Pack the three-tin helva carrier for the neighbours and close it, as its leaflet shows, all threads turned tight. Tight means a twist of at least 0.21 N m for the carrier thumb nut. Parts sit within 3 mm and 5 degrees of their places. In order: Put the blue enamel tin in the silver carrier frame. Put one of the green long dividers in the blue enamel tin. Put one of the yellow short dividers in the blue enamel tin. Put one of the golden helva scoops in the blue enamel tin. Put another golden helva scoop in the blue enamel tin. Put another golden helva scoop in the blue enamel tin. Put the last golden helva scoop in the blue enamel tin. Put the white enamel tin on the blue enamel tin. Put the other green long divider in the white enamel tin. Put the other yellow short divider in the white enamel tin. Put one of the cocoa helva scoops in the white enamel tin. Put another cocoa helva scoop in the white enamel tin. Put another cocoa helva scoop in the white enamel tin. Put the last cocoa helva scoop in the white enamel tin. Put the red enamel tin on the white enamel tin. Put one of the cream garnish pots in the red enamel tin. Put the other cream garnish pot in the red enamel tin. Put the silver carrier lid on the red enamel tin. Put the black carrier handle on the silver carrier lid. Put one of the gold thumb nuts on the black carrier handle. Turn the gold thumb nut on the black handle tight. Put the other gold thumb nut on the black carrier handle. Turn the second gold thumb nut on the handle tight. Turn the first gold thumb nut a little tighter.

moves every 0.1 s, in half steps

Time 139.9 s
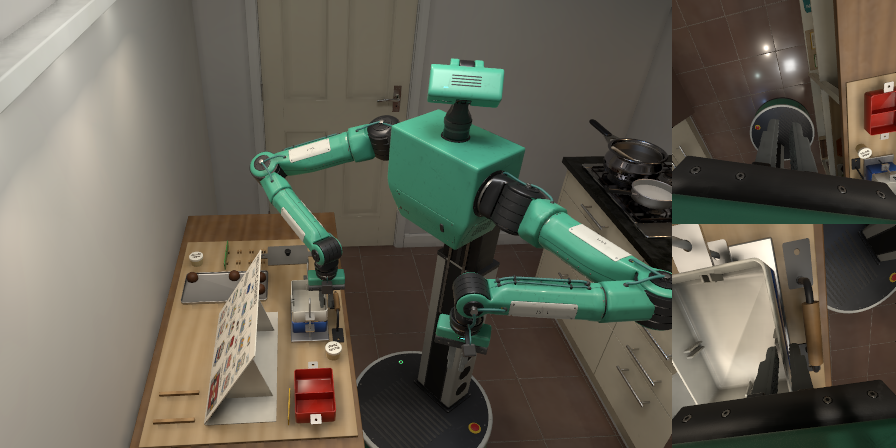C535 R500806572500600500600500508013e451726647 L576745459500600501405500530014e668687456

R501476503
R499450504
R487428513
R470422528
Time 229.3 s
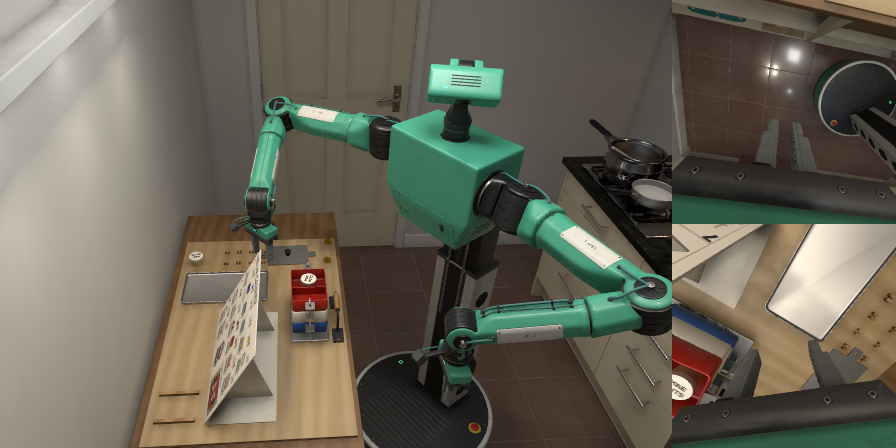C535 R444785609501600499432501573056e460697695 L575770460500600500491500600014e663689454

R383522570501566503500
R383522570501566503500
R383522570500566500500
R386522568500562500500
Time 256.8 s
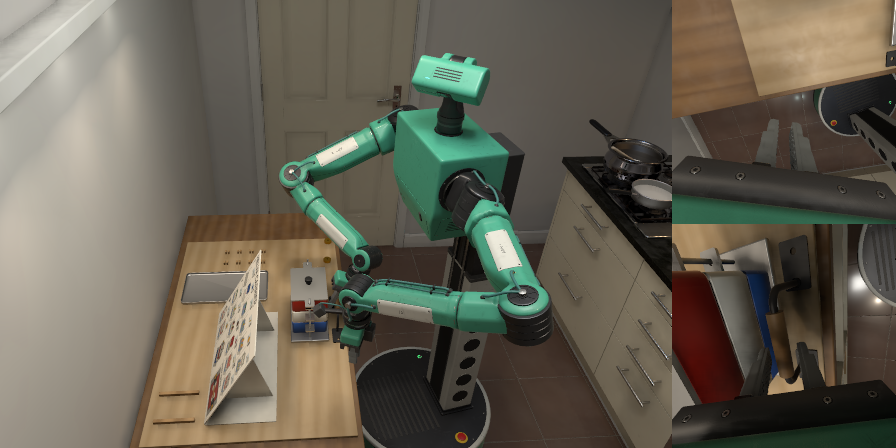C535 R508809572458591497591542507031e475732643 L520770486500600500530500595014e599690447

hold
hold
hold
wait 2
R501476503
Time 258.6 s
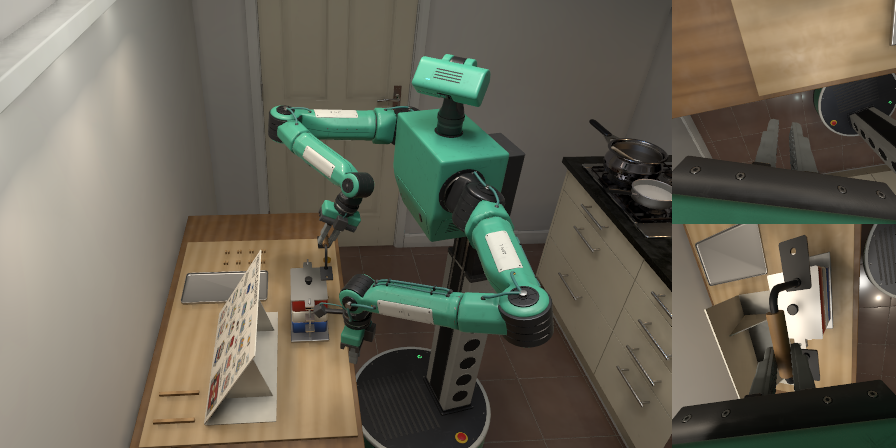C535 R495744573458591497591542508017e466685649 L520770486500600500530500595014e599690447

R392484516
R405512514
R427526510
R458536507
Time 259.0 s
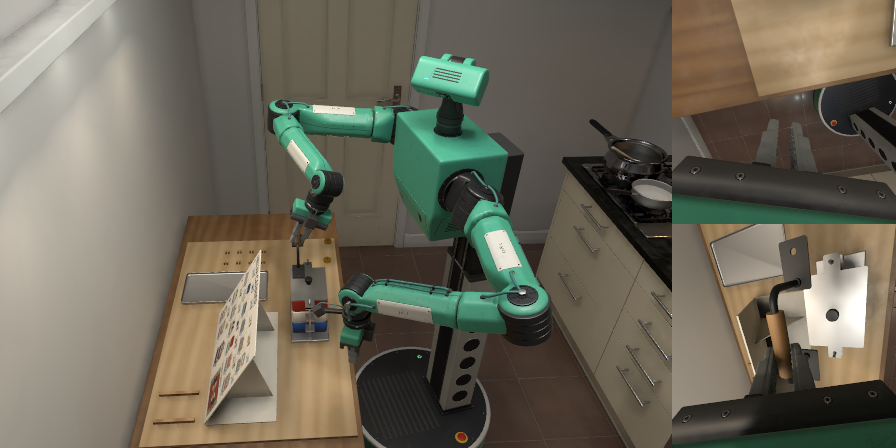C535 R476747576459591497591541508017e465686662 L520770486500600500530500595014e600690447

R486536506
R499522504
hold
hold
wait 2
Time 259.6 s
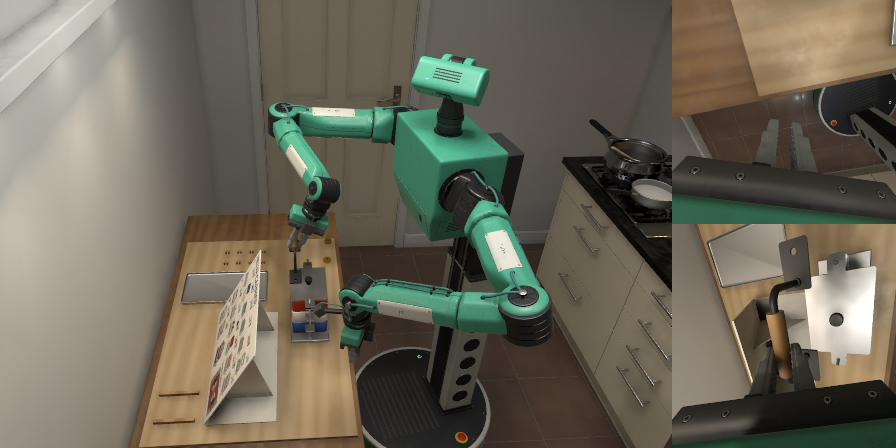C535 R475751576458591497591542508017e464689663 L520770486500600500530500595014e600690447

hold
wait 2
R518506497 Le492488499
R534516492
R544526487
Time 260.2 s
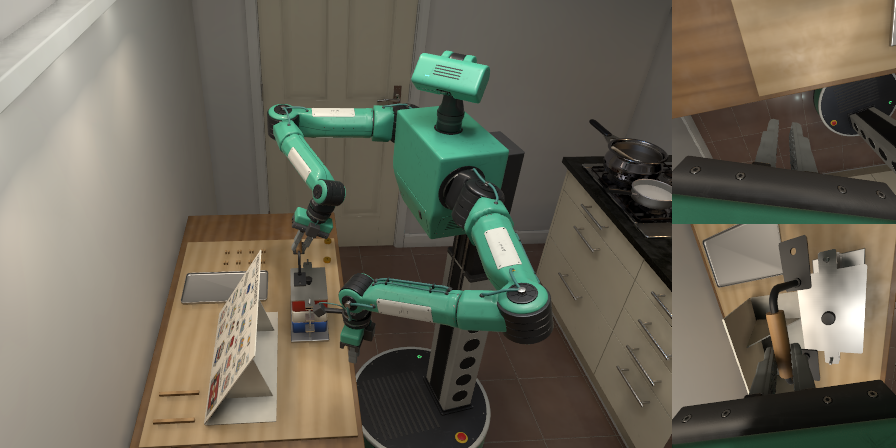C535 R479754574458591497590542508017e464689661 L520770486500600500530500595014e599688447

R544532487
R534532492498502499500
R520532498
R510528501
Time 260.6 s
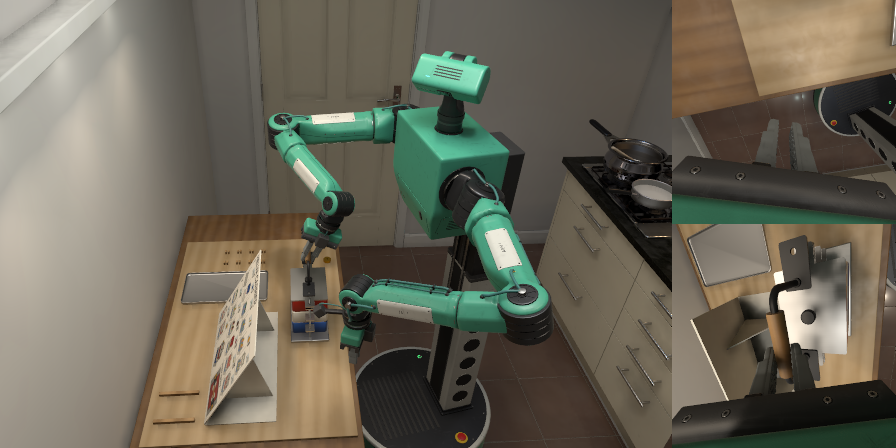C535 R485761572458591497591542506017e465695655 L520770486500600500530500595014e599689447

R503520503
R503510503
hold
hold
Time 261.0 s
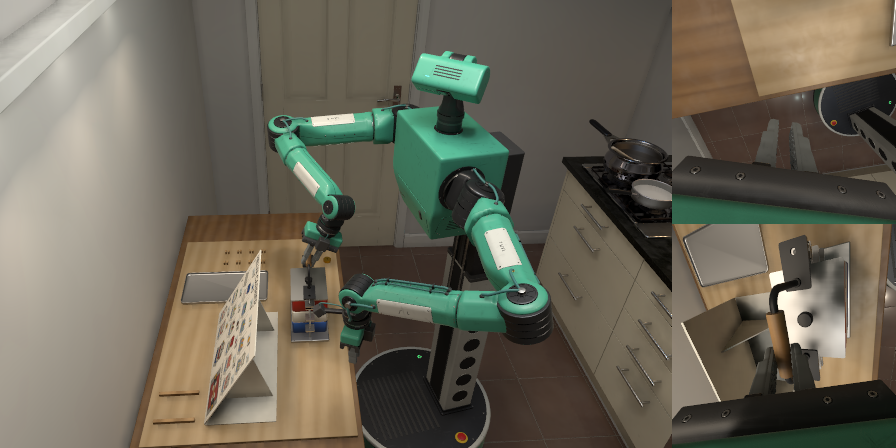C535 R486763572458591497591542506017e465697655 L520770486500600500530500595014e599689447

R501498503
hold
R501498503500498500500
R499500502
R499504502
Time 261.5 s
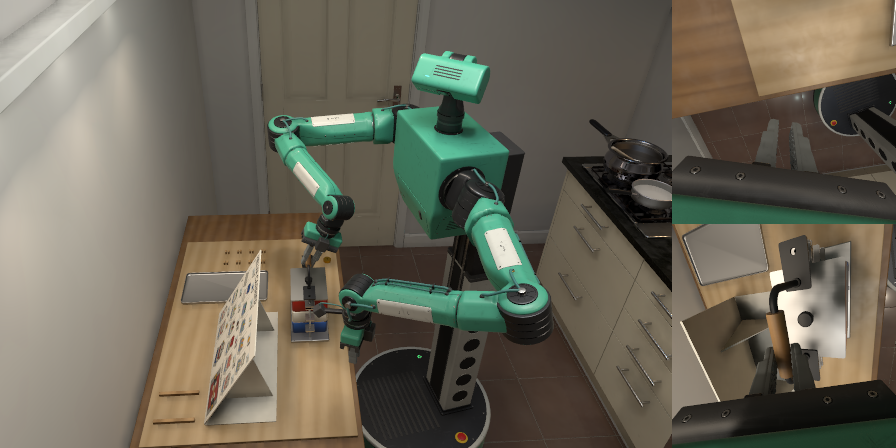C535 R485764572459591496591542507017e465697655 L520770486500600500530500595014e599689447

R501510503
R503512503
R501512503
R501506504
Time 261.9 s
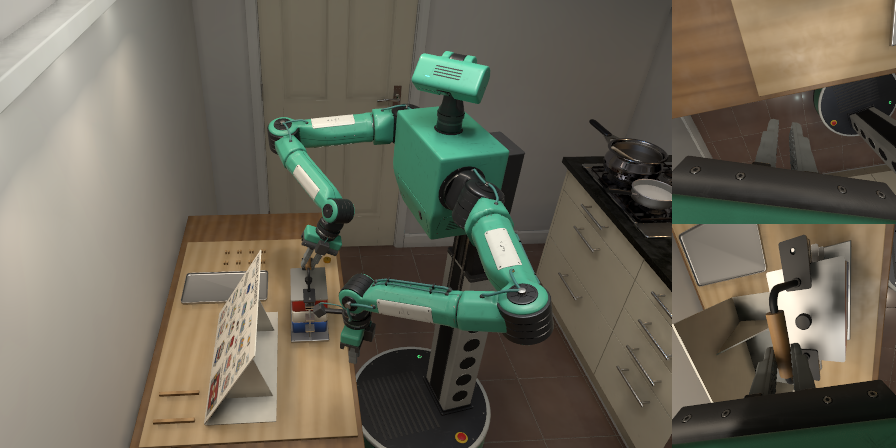C535 R485767572459591497591542507017e465698655 L520770486500600500530500595014e599689447

hold
hold
hold
R502506501
R502514501
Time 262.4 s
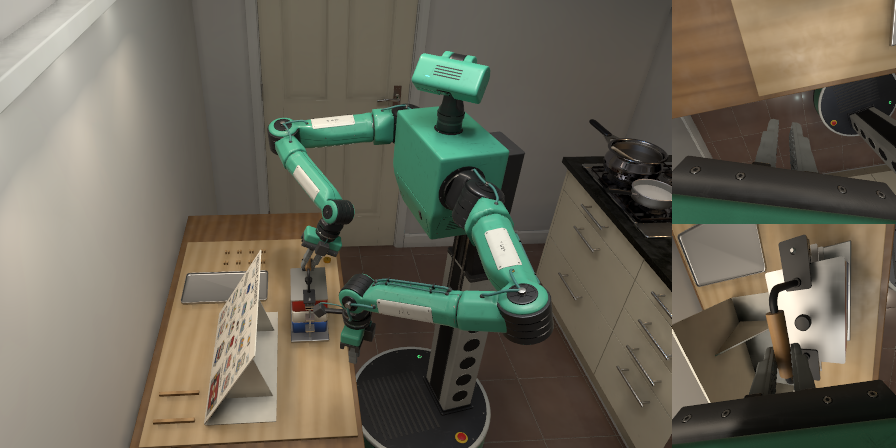C535 R485768572459591497591542507017e465699655 L520770486500600500530500595014e599689447

R503516503
R503512503
hold
hold
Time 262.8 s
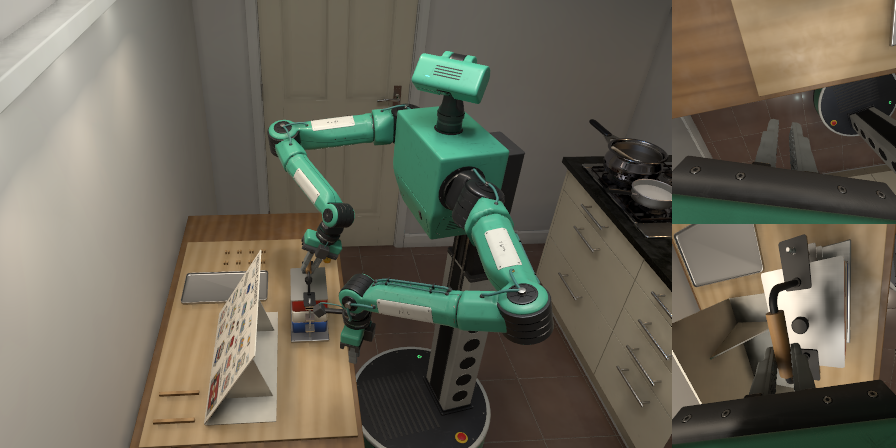C535 R485770572458591497591542507017e465701654 L520770486500600500530500595014e599689447

R501500503500500500525
hold
hold
hold
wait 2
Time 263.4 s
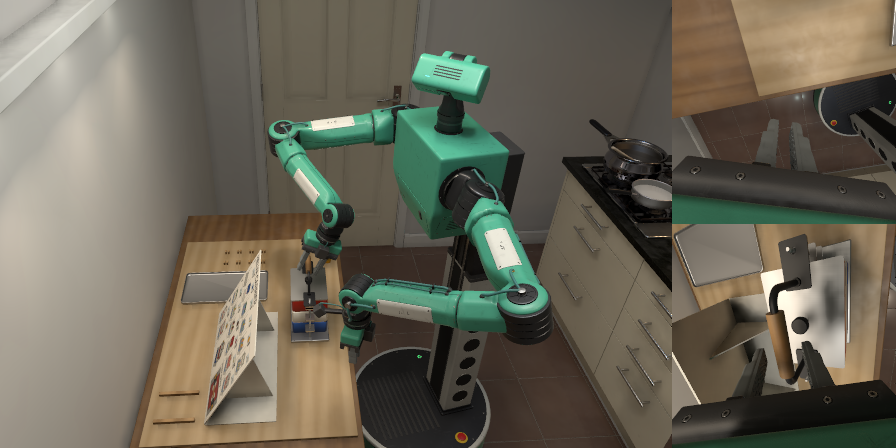C535 R485770572458591497591542507042e465701654 L520770486500600500530500595014e599689447

R501474503
R502450507
R505444531500498500500
R509456564501494498500
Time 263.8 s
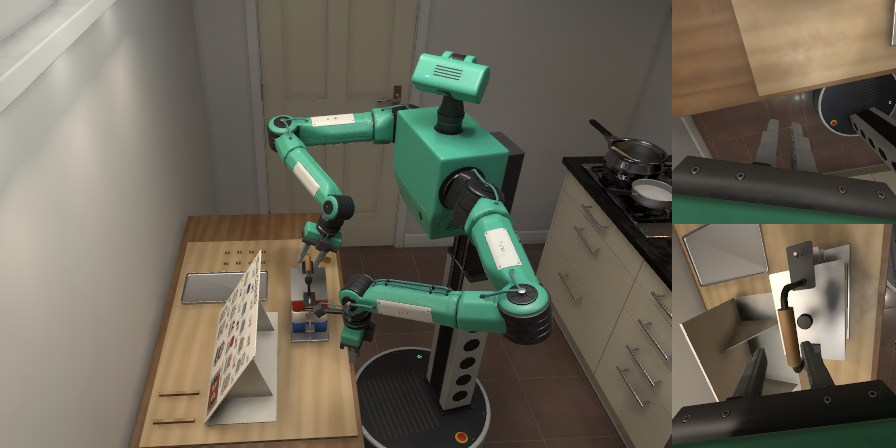C535 R486763574459591496591542508042e465696657 L520770486500600500530500595014e599689447

R513490597502484494500
R517526617501474490500
R517546623502464488500e515512643
R520550622504458487500e526506649 Le493500502
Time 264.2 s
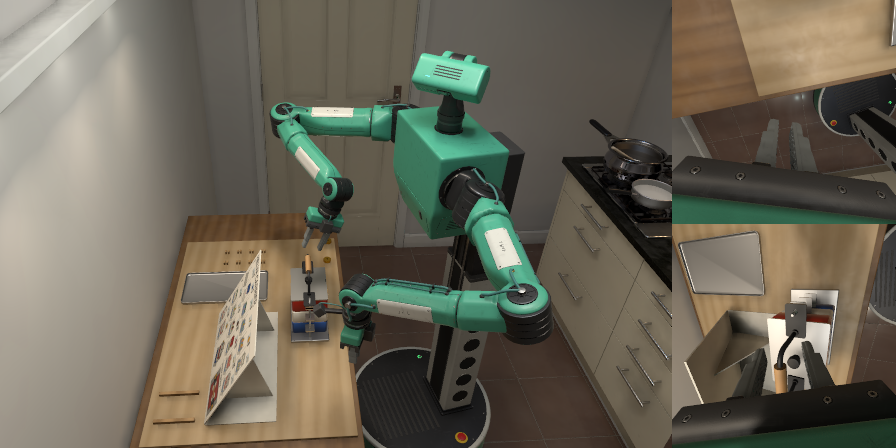C535 R488766596465593490590536524042e466696683 L520770486500600500530500595014e599688447

R522552621507454483500e539506647
R523554619509450484500e549500648
R520550620509448484500
R520550622511448485500
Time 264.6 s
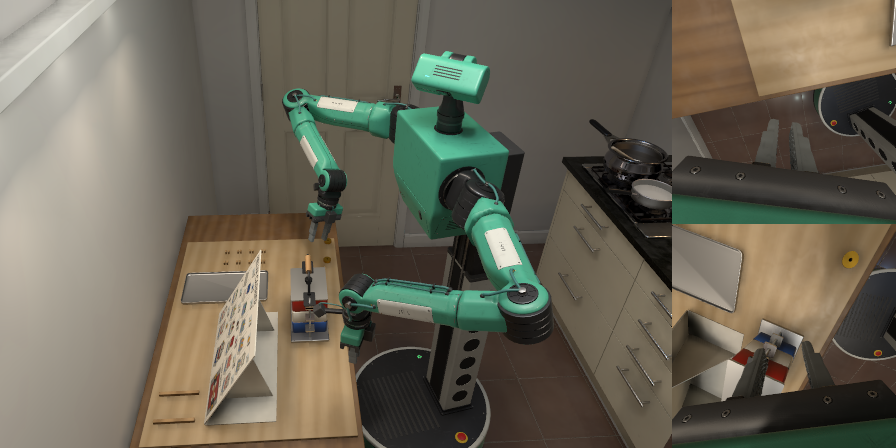C535 R492777622480597486578524557042e476696714 L520770486500600500530500595014e599689447

R519550624513448485500
R519552624514448488500
R519552624514450490500e589512596
R519550624516452490500e597524592
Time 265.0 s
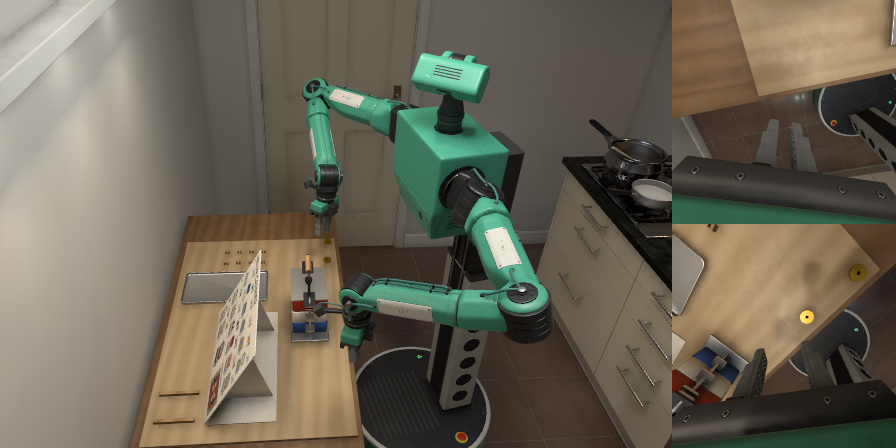C535 R496788648494599490553512584042e494696738 L520770486500600500530500595014e599689447

R520550622515456492500e598522582
R515552616512462495500e592516565
R513552599509472497500e571508546
R510548579507482498500e555510530
